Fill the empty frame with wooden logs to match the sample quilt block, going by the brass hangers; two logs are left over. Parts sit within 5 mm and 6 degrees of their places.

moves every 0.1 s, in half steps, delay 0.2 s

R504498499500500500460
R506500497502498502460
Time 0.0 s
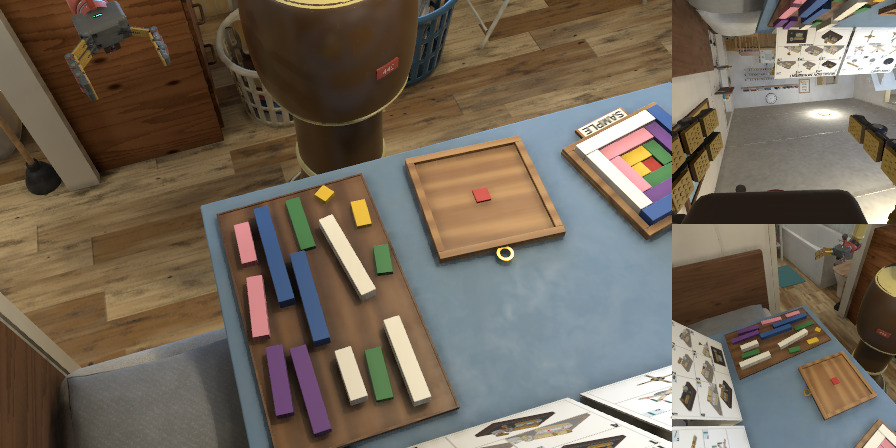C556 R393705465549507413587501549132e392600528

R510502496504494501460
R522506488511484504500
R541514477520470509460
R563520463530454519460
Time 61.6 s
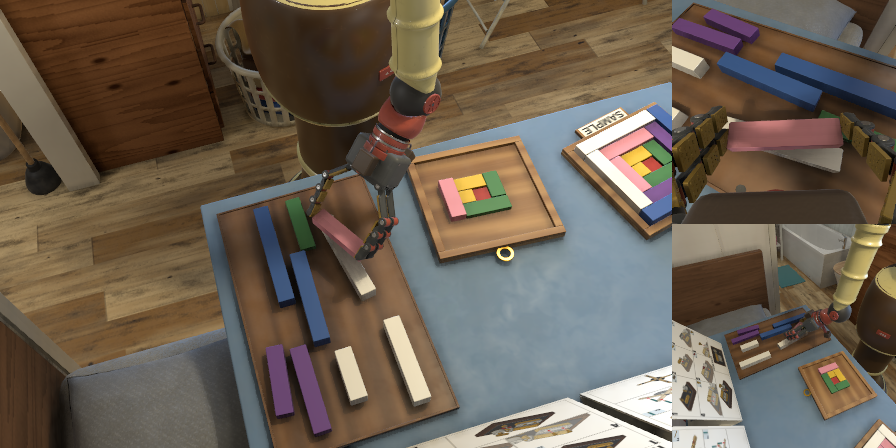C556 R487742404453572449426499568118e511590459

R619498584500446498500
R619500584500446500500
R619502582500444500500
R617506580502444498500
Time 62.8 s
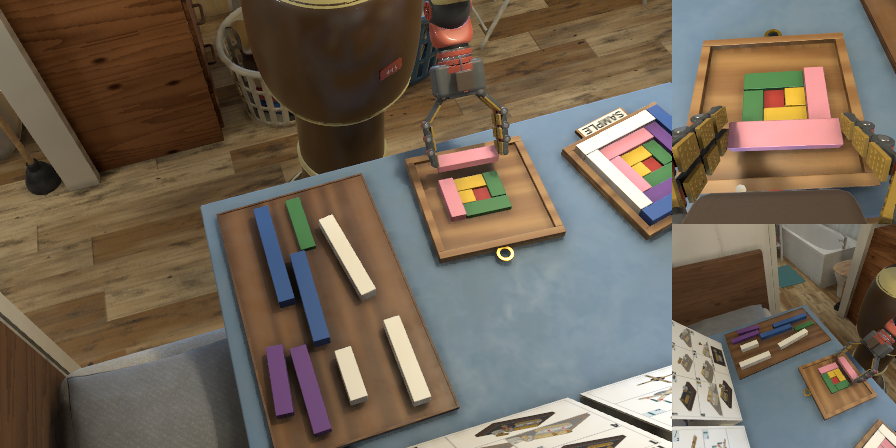C556 R546748446514573433402500479118e541593488

hold
hold
R498496500
hold
hold
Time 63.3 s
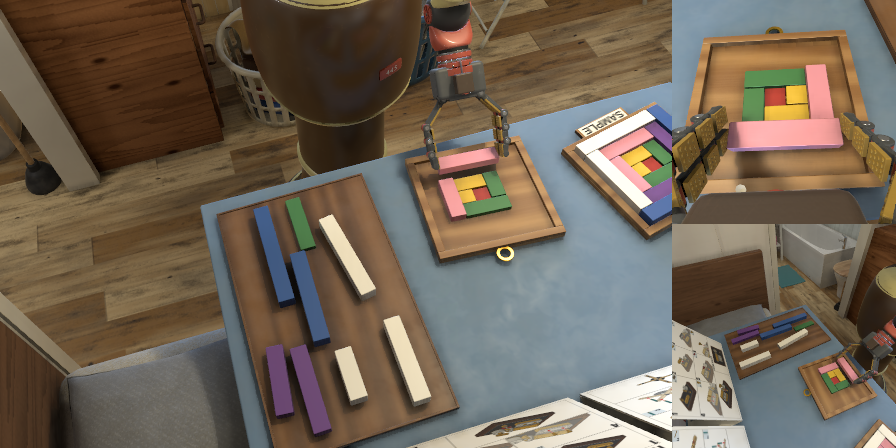C556 R546749446514572433402500479118e541594488

hold
R495498497
R493498497
hold
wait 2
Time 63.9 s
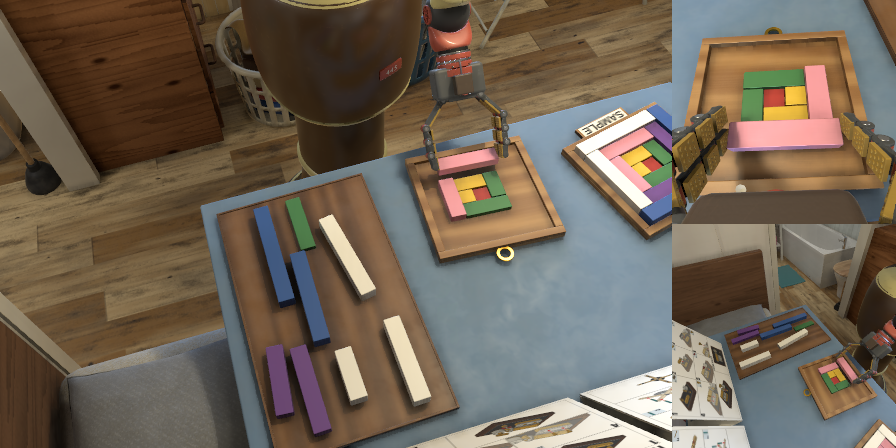C556 R546749445514572433402500479118e541595487

R498504500500498500500e507508491
R500512500e510516486
R498520500500498500500e512524486
R498522502
R496518499
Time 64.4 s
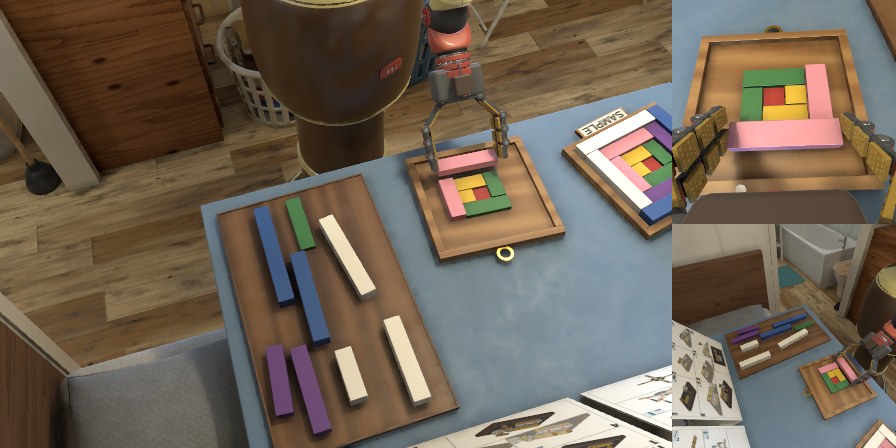C556 R546750445515572433402500479118e542596486

R495512497
R495506495
R493504497
hold
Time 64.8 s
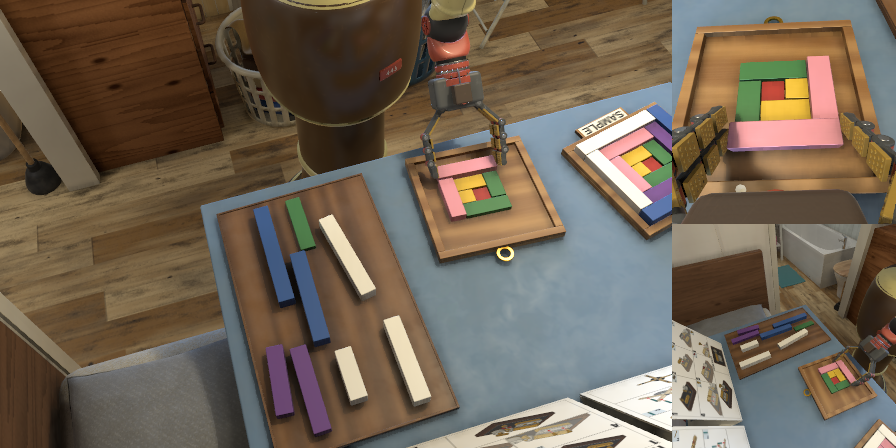C556 R546754445515572433402500478118e543601484

hold
hold
R498498500500500500512
hold
hold
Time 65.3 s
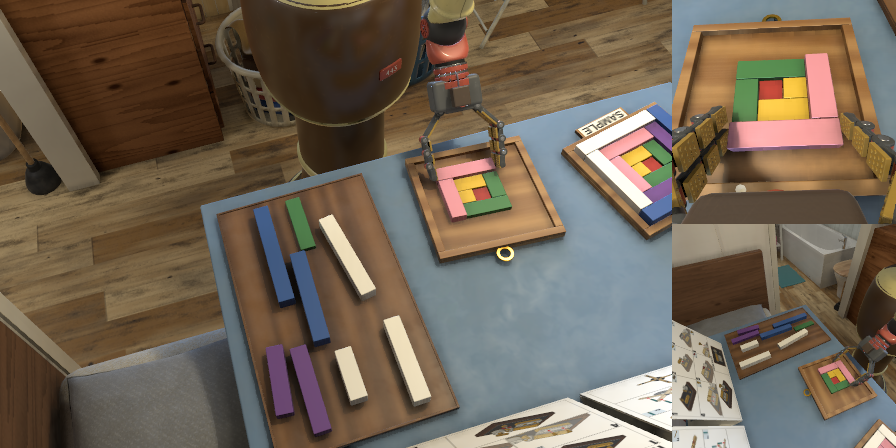C556 R546755444515572433402500478118e543602483

hold
hold
hold
R498494500
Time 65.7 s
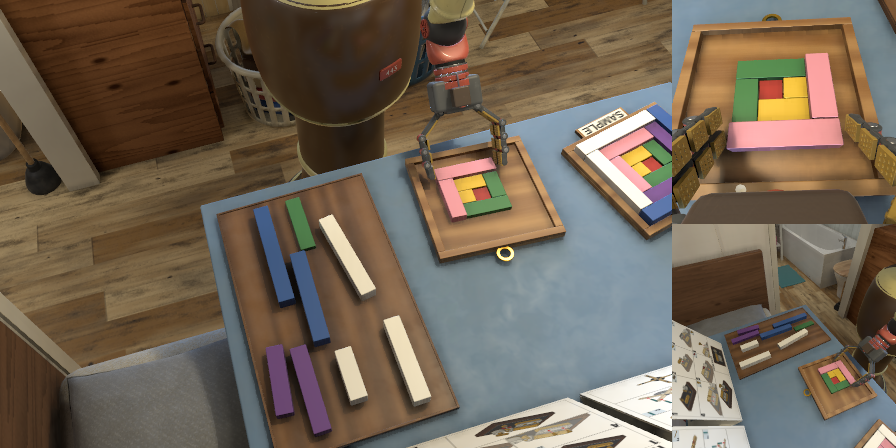C556 R546755444515573433402500478129e543602483

R498488500
R498478500
R496462499
R493450497
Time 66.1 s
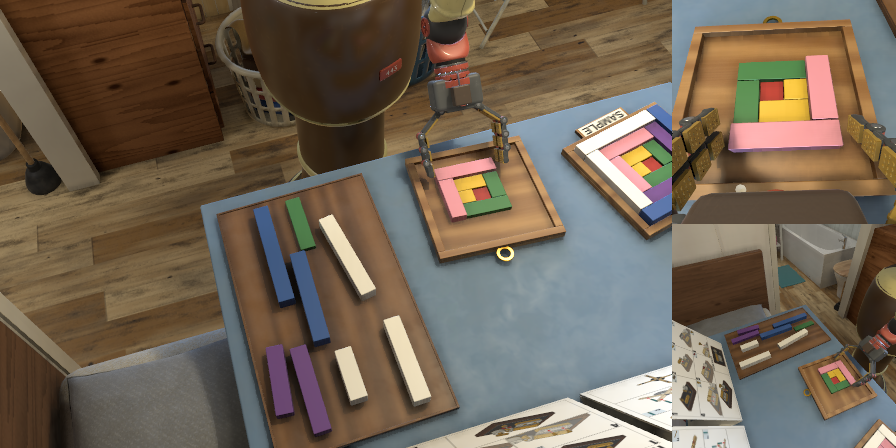C556 R546754444515572433402500478130e543601484

R486446486500506500500
R473448472500514500500
R454456445500524500500
R433470424500534500500
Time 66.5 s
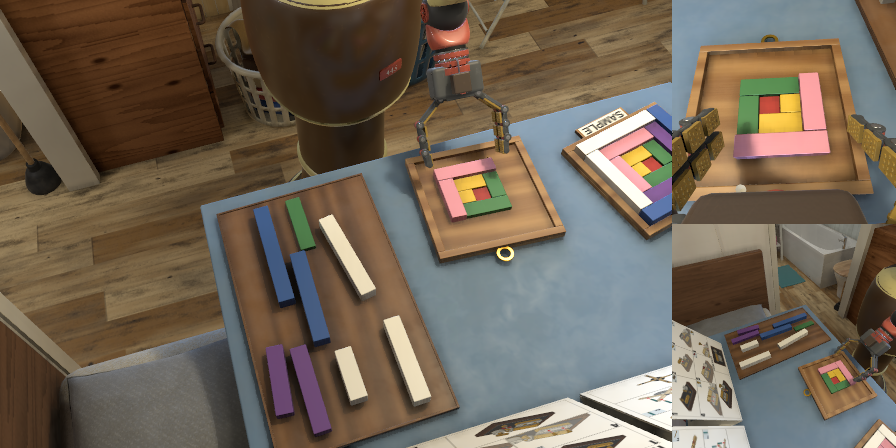C556 R544745443513572432402500481130e538592486

R417484402498542500500
R405494392498548500500
R398498387498552500500
R398496387498552500500
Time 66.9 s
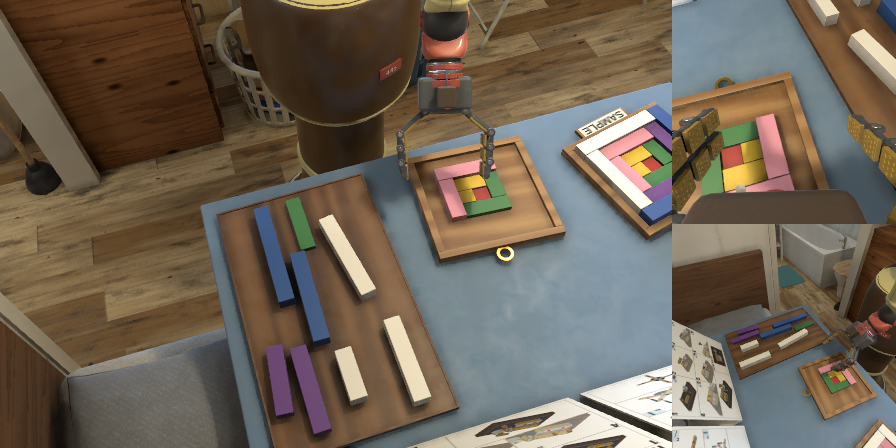C556 R530740425496572431400500506130e529585481

R398496387498552502500
R398496387498552502500
R401496389498552502500
R401496389498552502500
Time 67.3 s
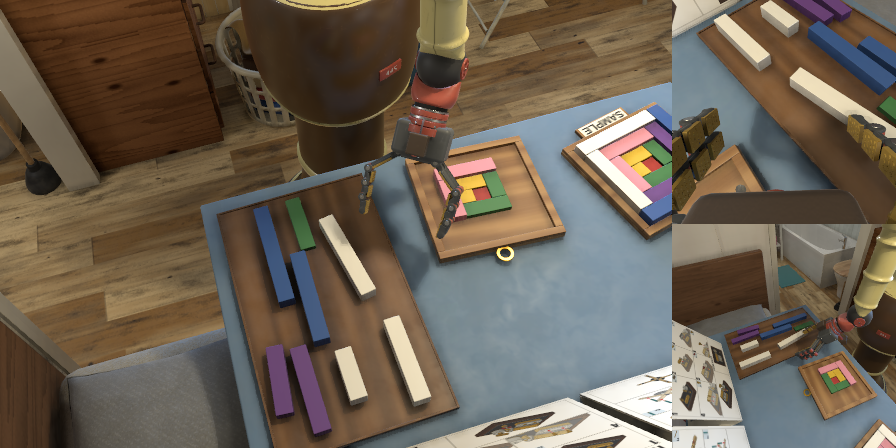C556 R509740401471572437409500542130e520587468

R401496389498552500500
R401498389498552500500
R401500389498552502500
R403504390498550502500
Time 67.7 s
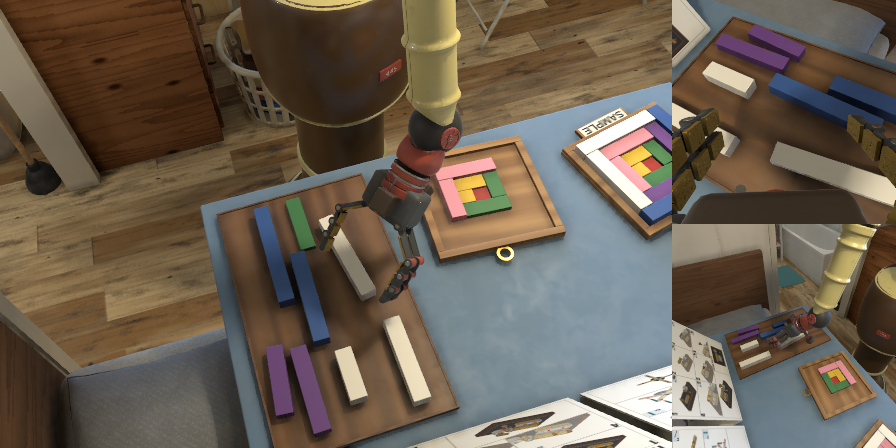C556 R488740377450572452431500572130e512593454

R408512396498548502500
R413518403498546502500
R429522423498538502500
R446522442496526501500
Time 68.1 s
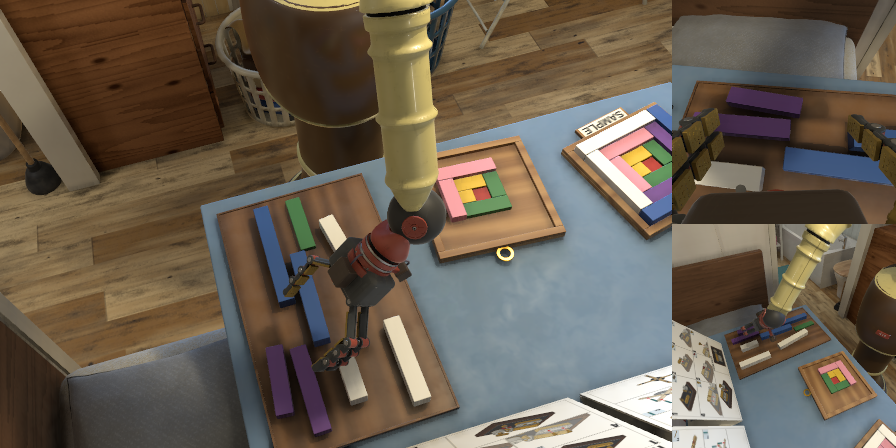C556 R468742354435571474462499592130e503608439

R469522469496514501500
R486520488498508502500
R498514498498502502500
R500510502
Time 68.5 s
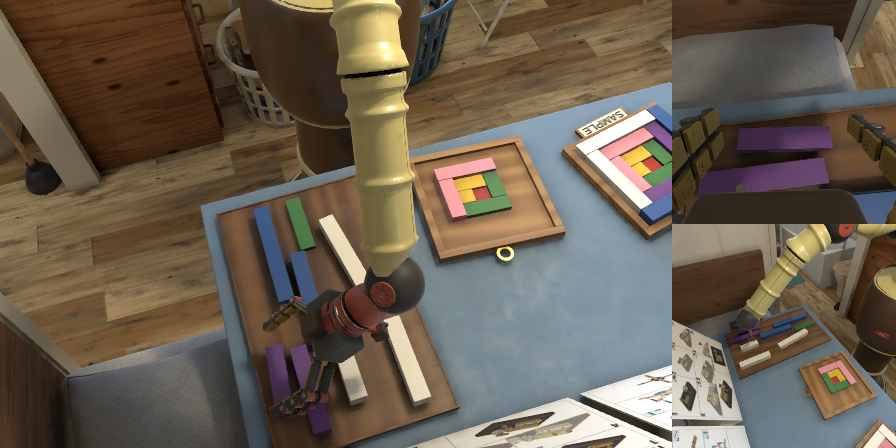C556 R458747342431571486479499598130e497626431

hold
hold
hold
hold
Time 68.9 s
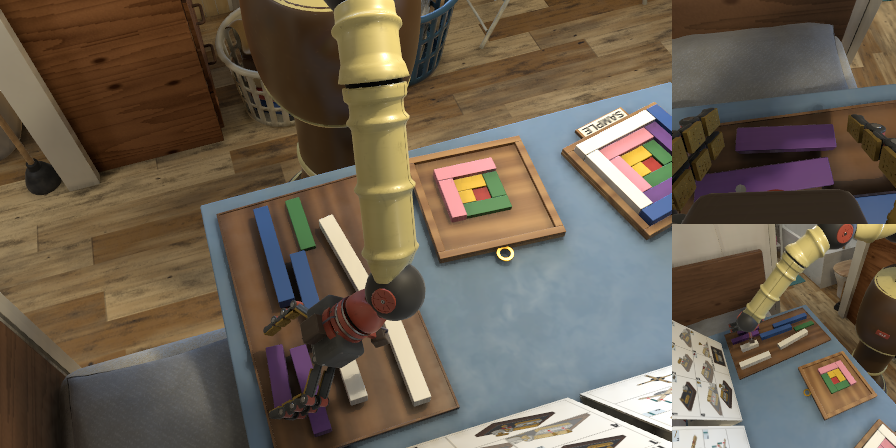C556 R458750342430570486480500598130e497630430

hold
hold
R503494506
hold
R503494506
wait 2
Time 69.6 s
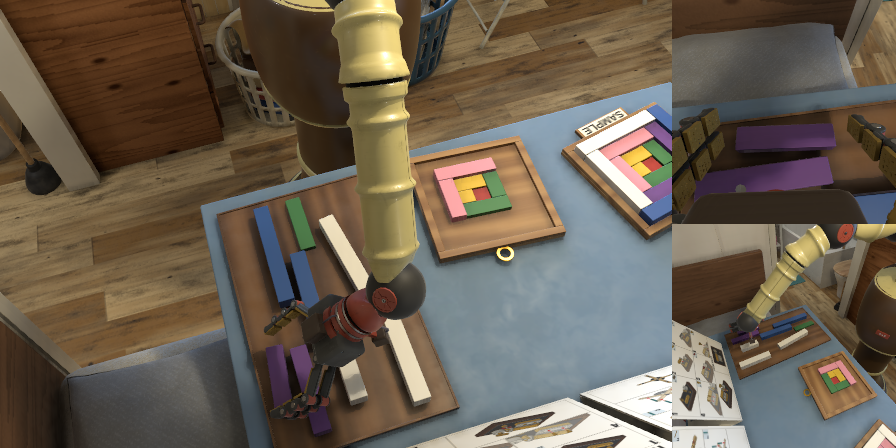C556 R458749342430570486479500598130e497629430

R499498504
R498506502
R498516502
R496522503
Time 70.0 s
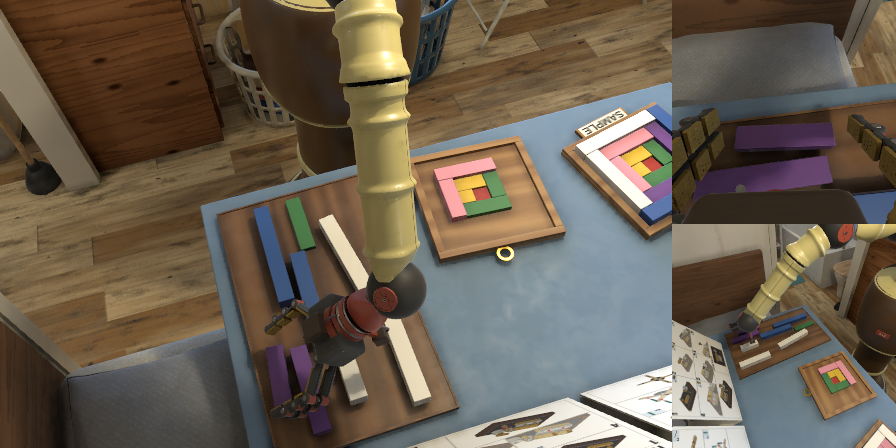C556 R458750342430570486479500598130e497629430

R496520503
R498516502
R500512502
hold
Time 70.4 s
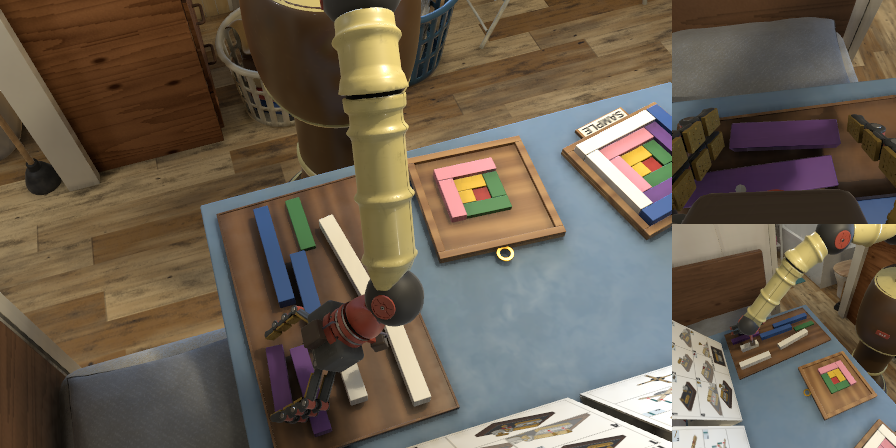C556 R458754342430570486480500598130e497633429

R501498504
hold
hold
R501494504500502500480
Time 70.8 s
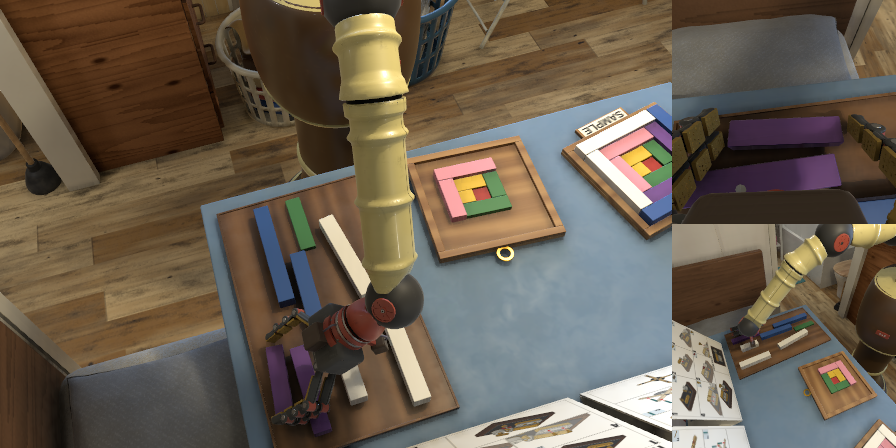C556 R458756342430570486480500598130e497635429

hold
hold
hold
hold
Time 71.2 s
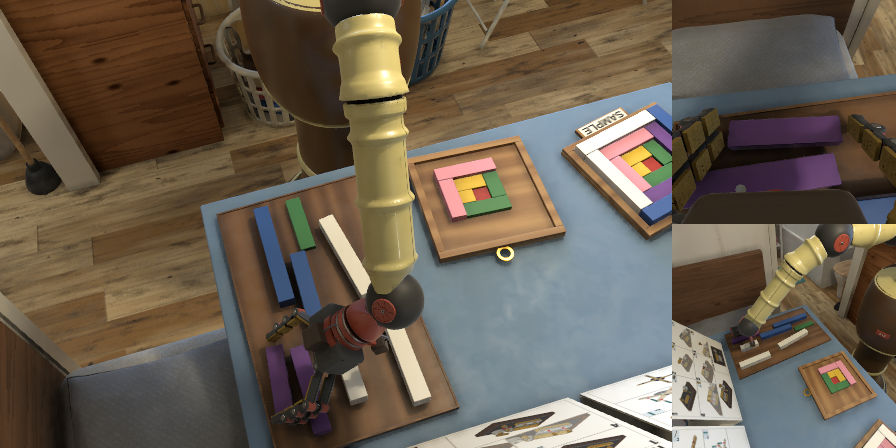C556 R458756342430570486480500598130e497636429

hold
hold
hold
hold
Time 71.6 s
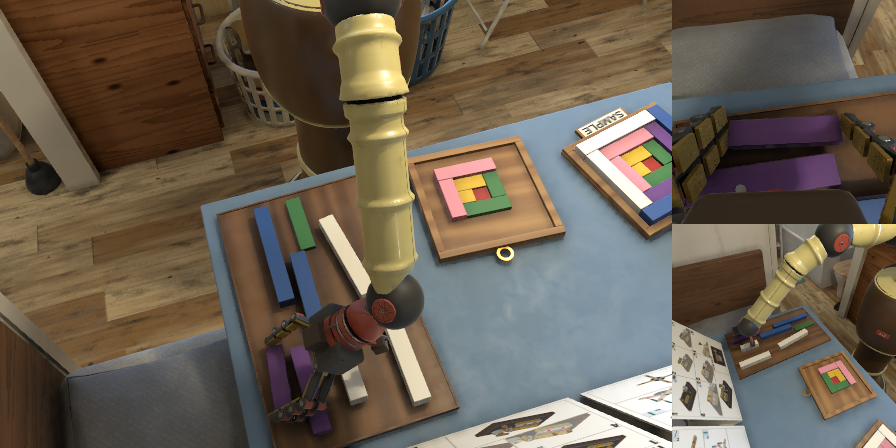C556 R458756342430570486480500598118e497636429

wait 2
R498488502
R498478502
R500464502
R501454504
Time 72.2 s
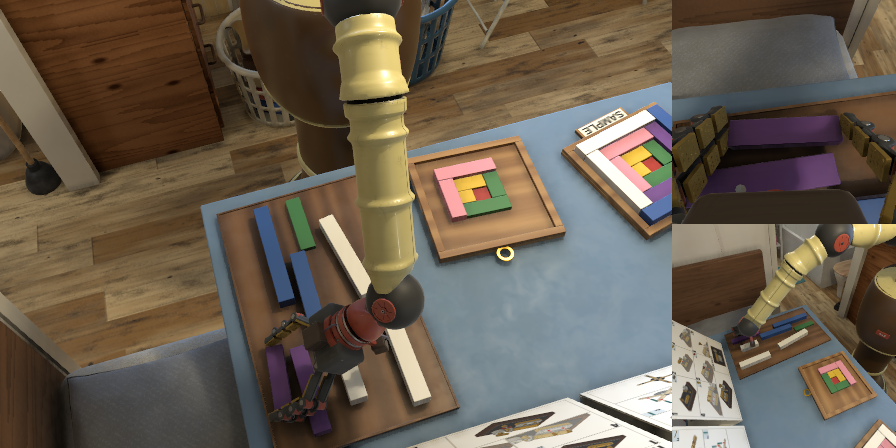C556 R458756342430570486480499598118e497635429

R505450507500496500500
R510452513500492500500
R524460522500480500500
R540470536500466500500
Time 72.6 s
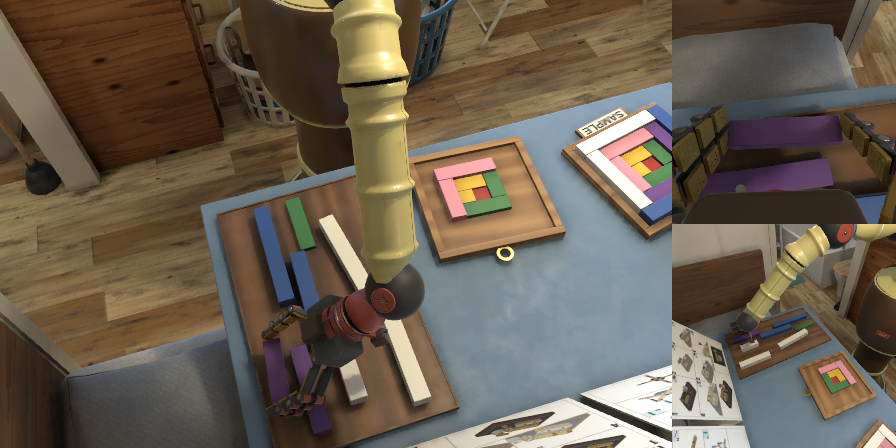C556 R458748342431570485479500598118e497628430

R562482555500450500500
R578490568500438500500
R586496577500432500500
R586498579502432500500
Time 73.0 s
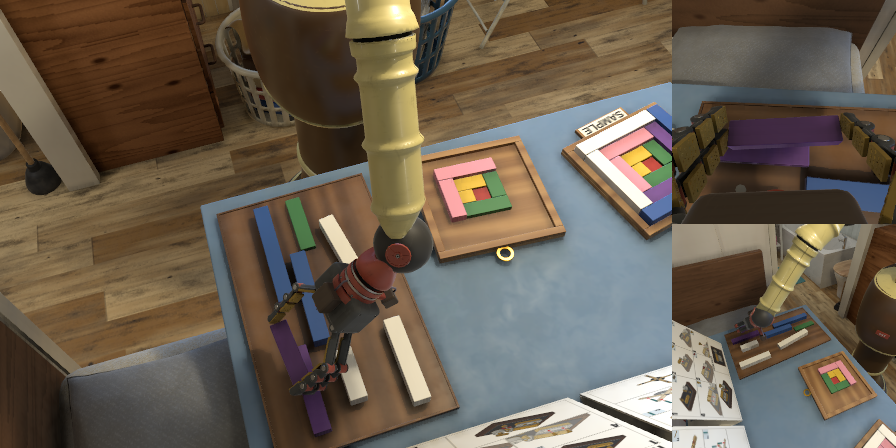C556 R464743347435570472461500592118e500612437

R583500575502432500500
R583500572502432500500
R583500574502432500500
R585498575500430500500
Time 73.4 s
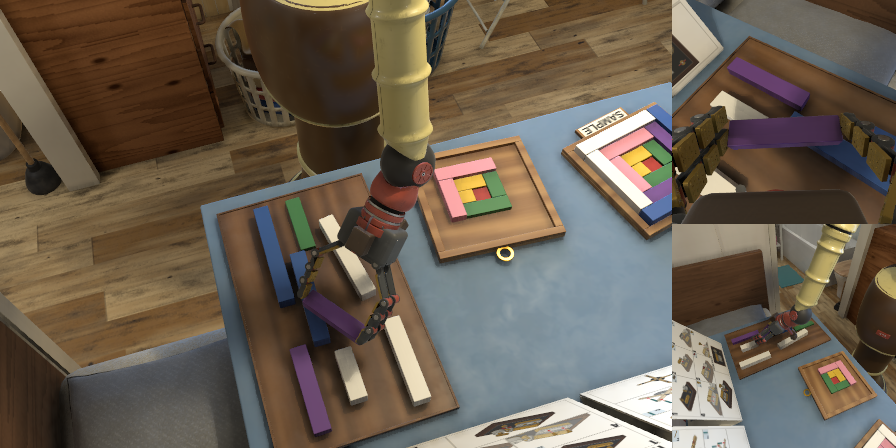C556 R484742365459570442418500557118e503598449

R588498577500428498500
R592498578500424498500e479488522
R595496582500422498500
R597496583500420498500
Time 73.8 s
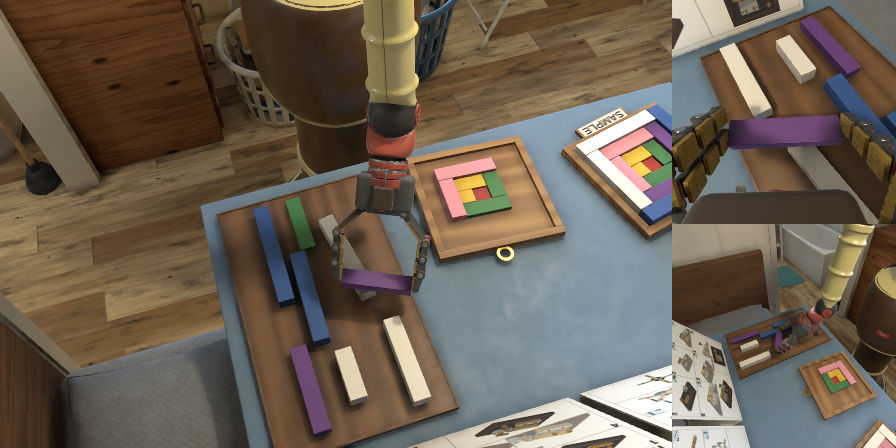C556 R500743379487571430401499517118e502593458

R597498583502420498500
R597496583500420498500
R597496583500420498500
R597496585500420498500
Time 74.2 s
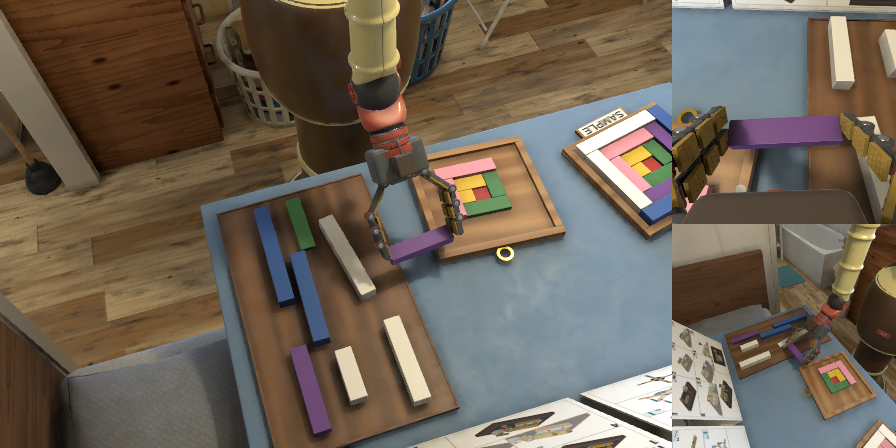C556 R520743396526571435408499462118e498591462

R595498584502420498500
R595500584501420496500
R593502584499420496500
R590506580500424498500
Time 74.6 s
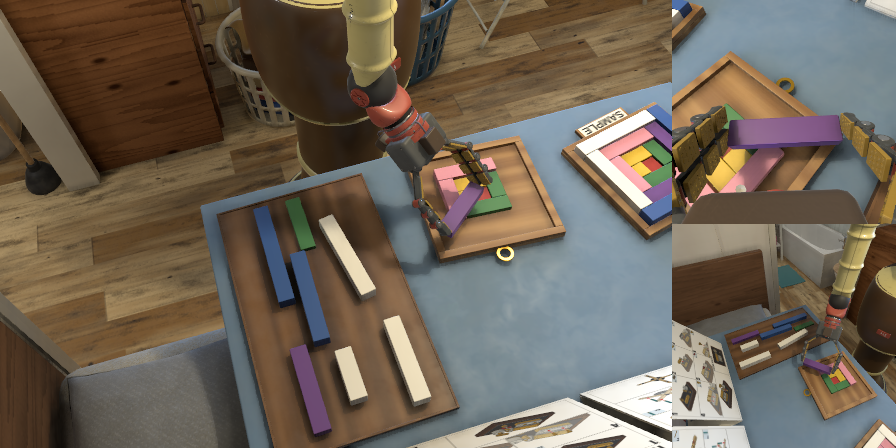C556 R543743417560572464449499414118e498590460

R583508572500432498500
R566510558500444498500
R547510541500460498500
R528510524500476498500
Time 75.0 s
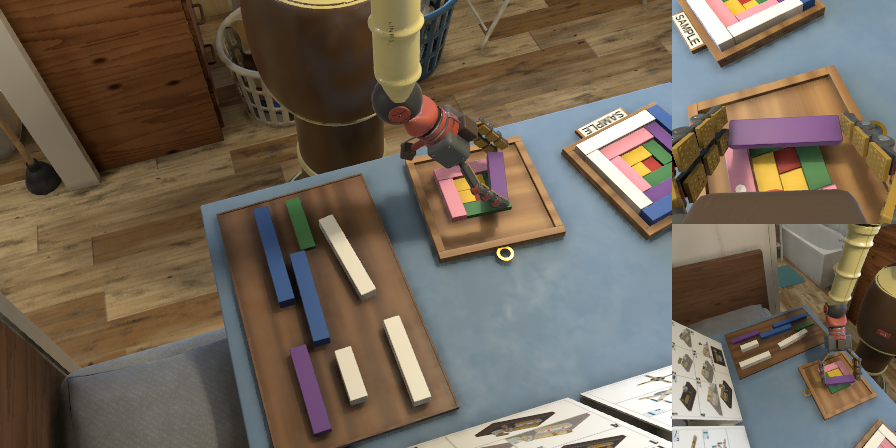C556 R561745435570572500500500400118e507593456

R514508510500488498500
R503506504
R500502500
hold
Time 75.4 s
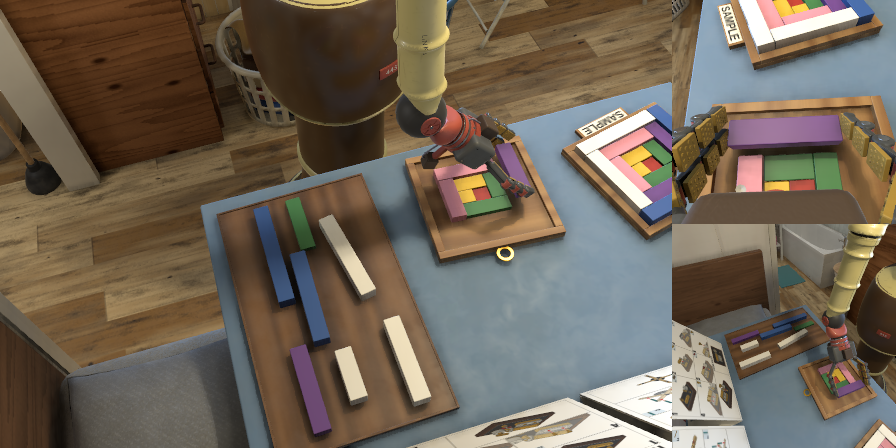C556 R568748441569571515521500402118e512597454

hold
hold
hold
hold
R498498500
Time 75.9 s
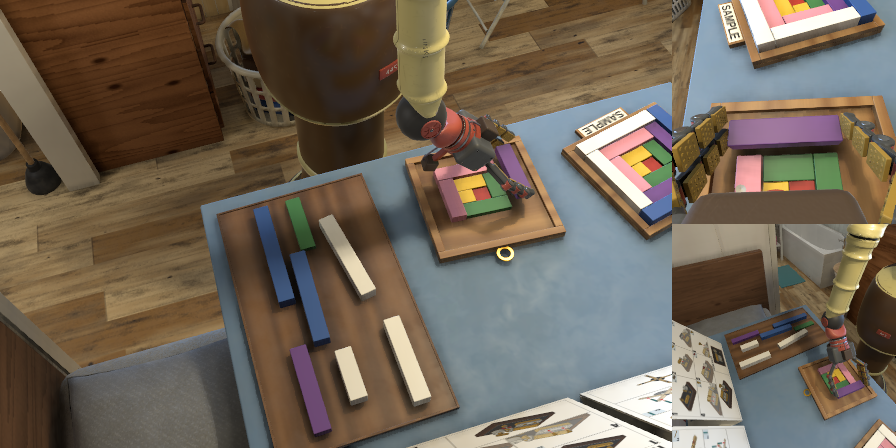C556 R568748441569571515521500402118e512597454

hold
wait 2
R501504504
R501512506
R501520506500502500500
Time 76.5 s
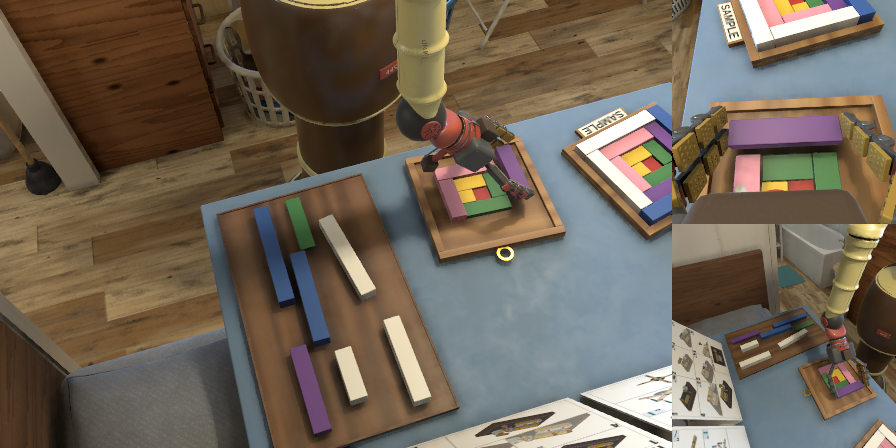C556 R568748440569571515521500402118e512598454

R499524504
R496520503
R495512497
R495506497
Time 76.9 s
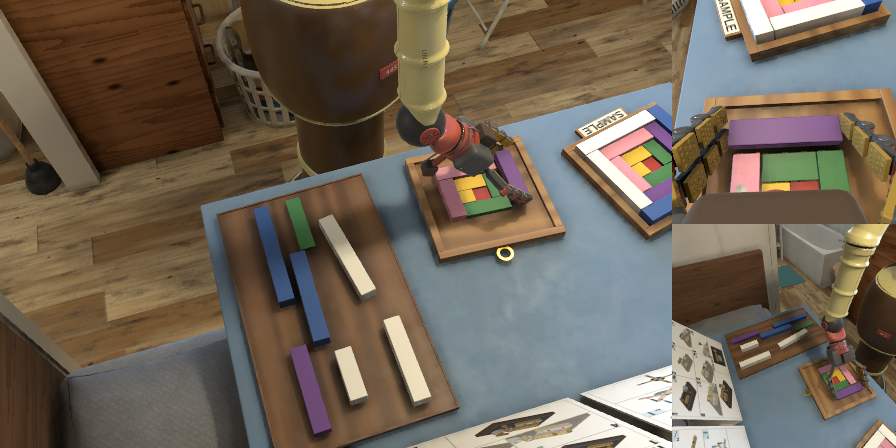C556 R568754441569571515520501402118e513601452

R496504499
hold
hold
R498498502
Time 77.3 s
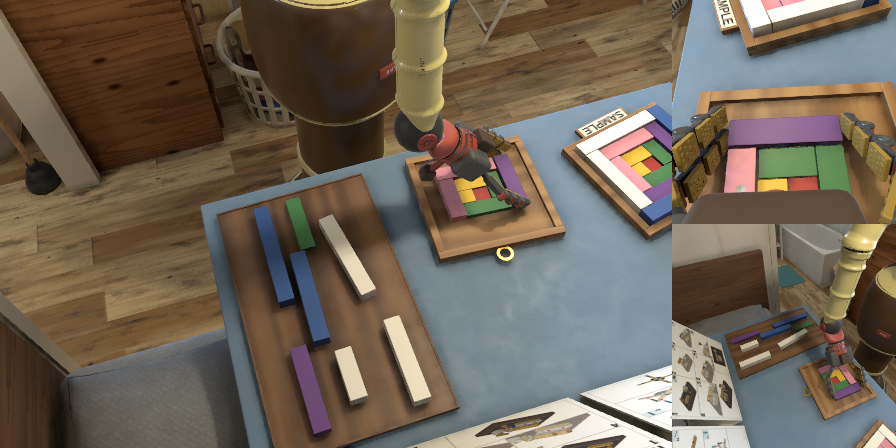C556 R567755440569571515520501402118e513604451

hold
R498498502498500500512
hold
hold
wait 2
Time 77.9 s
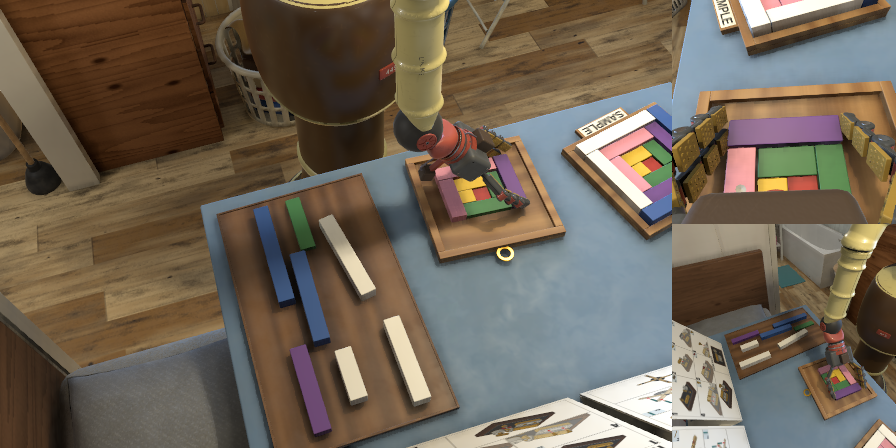C556 R567755440569571514520500402118e513604451

hold
hold
hold
hold
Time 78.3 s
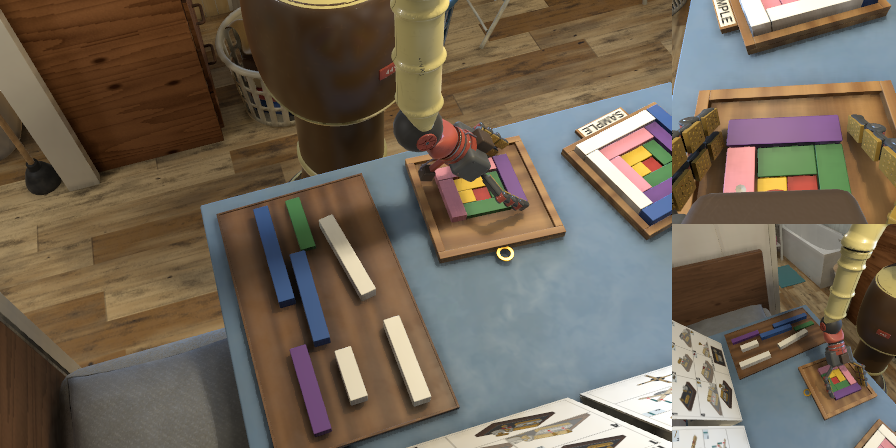C556 R567755440569571514520500402130e513604451

R500488502
R500476502
R498462502
R496452499500500500460
R488446490500504500460
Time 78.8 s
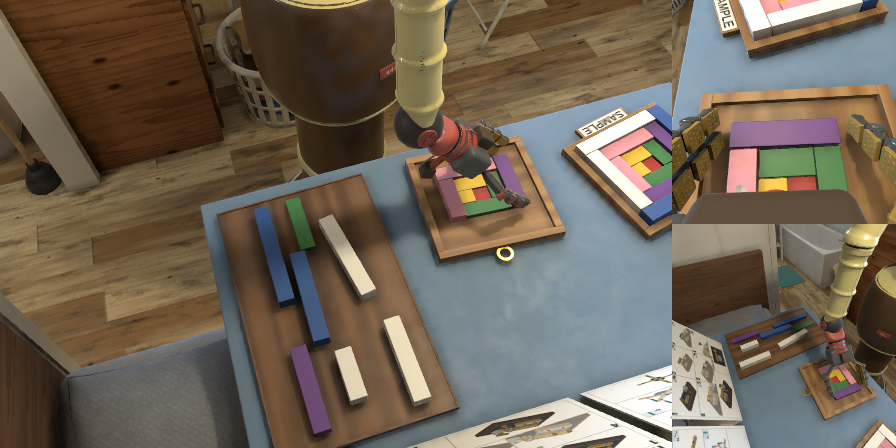C556 R567753440569571514520500402130e512602452

R474448476500512500460
R452458453502522498500
R429468428500530498500
R410482409500536500460
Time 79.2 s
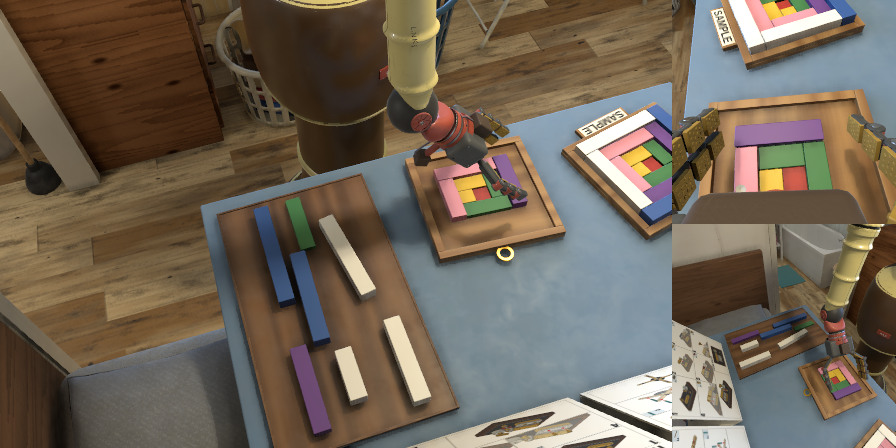C556 R564742436570571510514500401128e509593455

R398492397500542500460
R393498394500546500460
R393498392500548500460
R393498392498548500460
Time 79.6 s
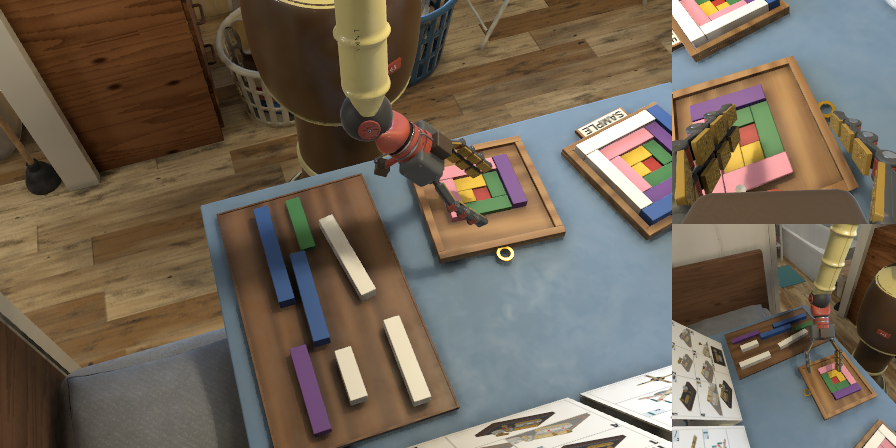C556 R547739419571570493490500400101e495590454

R393498394498548502460
R393496392498548502465
R393496392498548502500
R393496392498550502500
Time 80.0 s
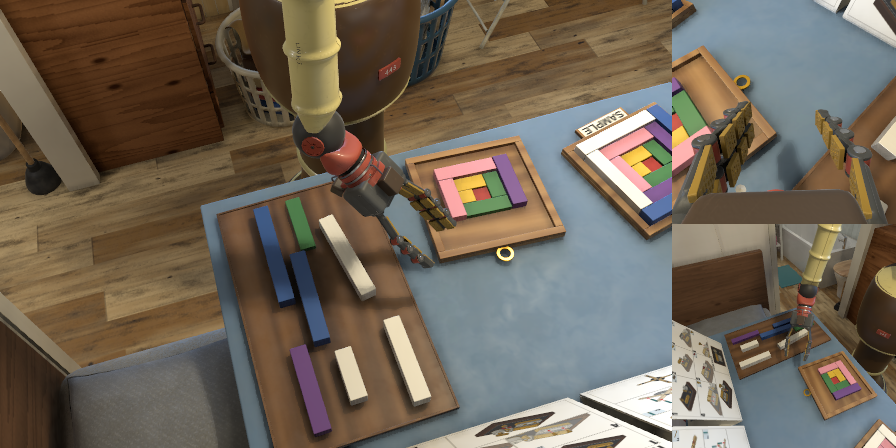C556 R522740393563570468454501411066e481592451

R391498392498550502500
R391498392498548500500
R391502394498548500500
R396504398498548502500
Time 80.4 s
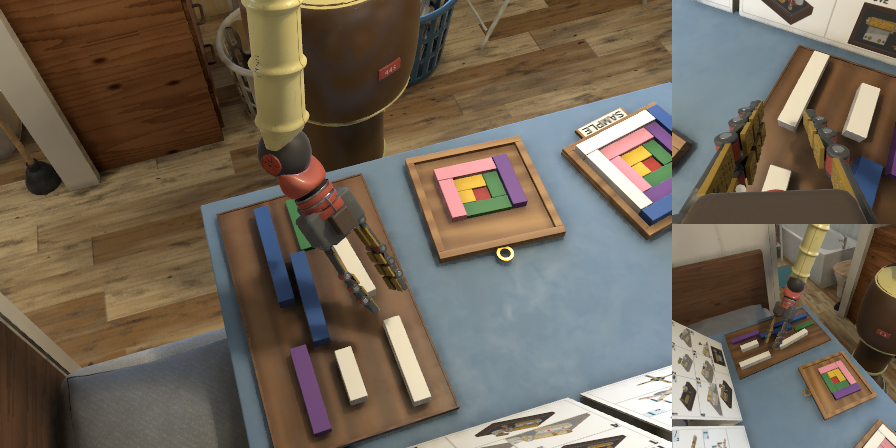C556 R499740369548570448426501432044e473595450

R403508404498544502500
R423510424498538502500
R442512443498530502500
R466510465498518502500
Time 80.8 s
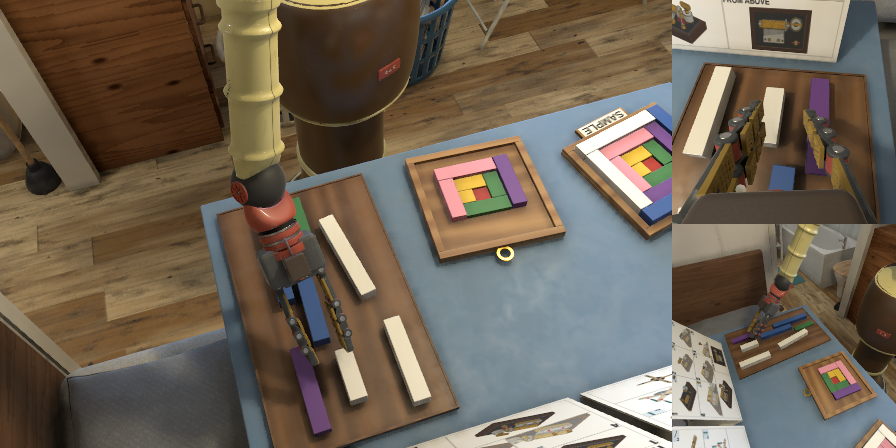C556 R478742348530570436409501458044e467602446

R483510485498510502500
R493506497
R500504502
R502500502500500500500
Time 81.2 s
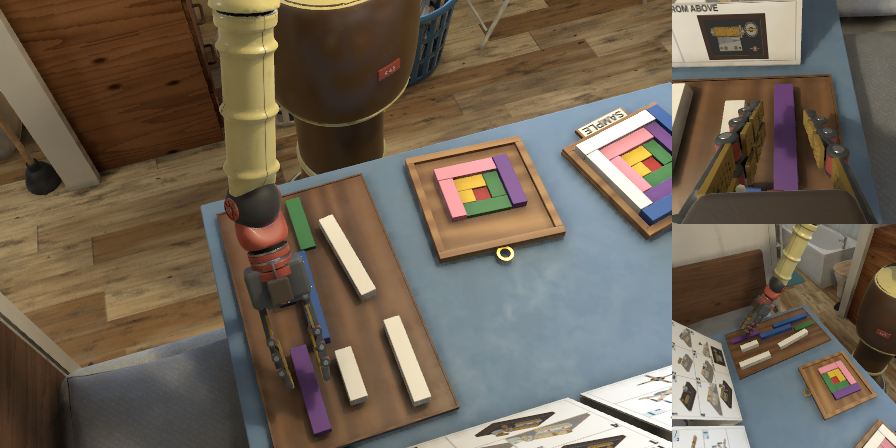C556 R471745341522570432405500469044e466607443

hold
hold
hold
hold
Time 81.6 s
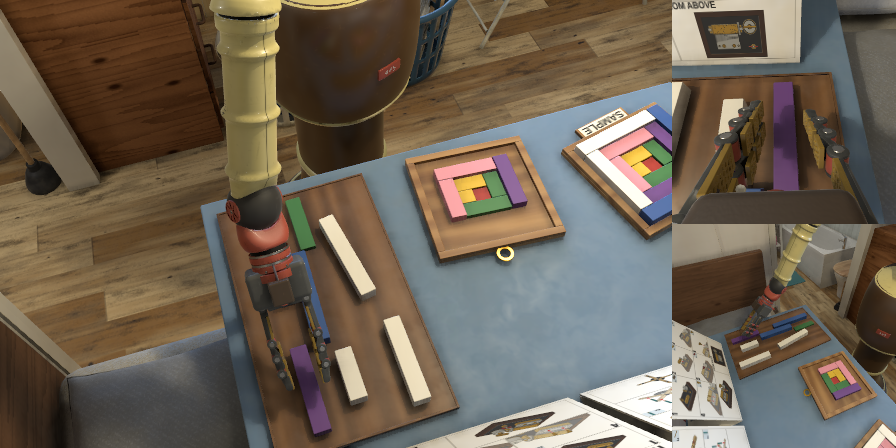C556 R471746341522570432405500470044e466608443

hold
hold
R501494504
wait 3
R503508504
R503520504
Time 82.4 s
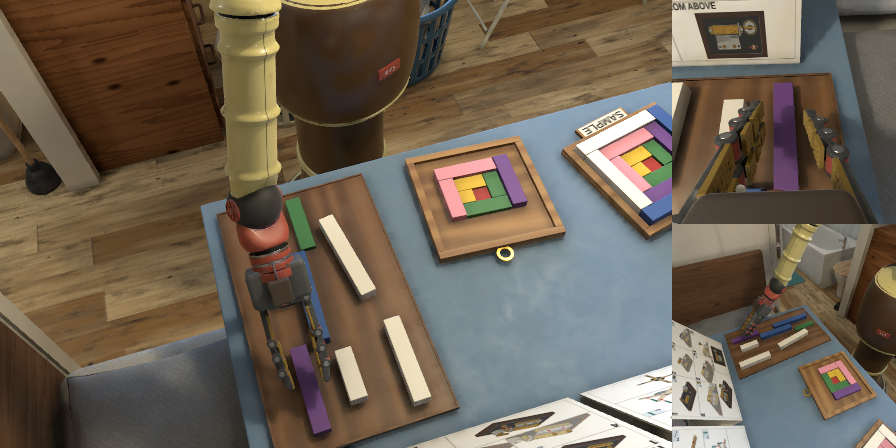C556 R471746341522570432405500470044e466608443

R503528504
R500526502
R501522504
R500514502
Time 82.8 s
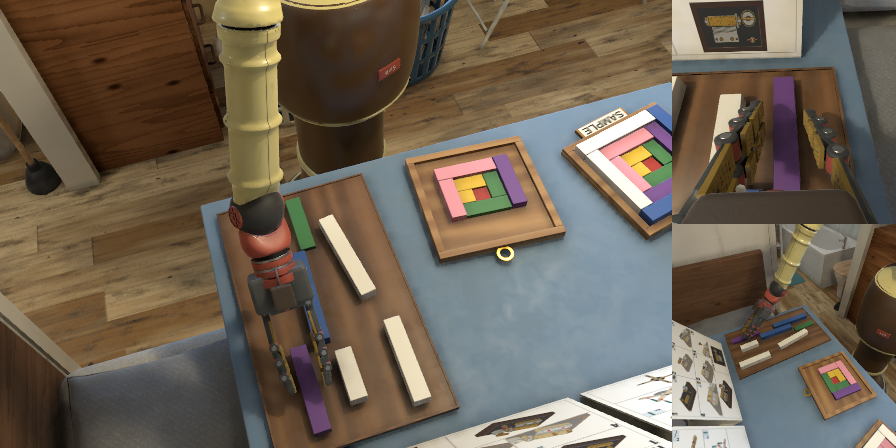C556 R471751341522570432405500469044e466611442

hold
hold
R501494504
hold
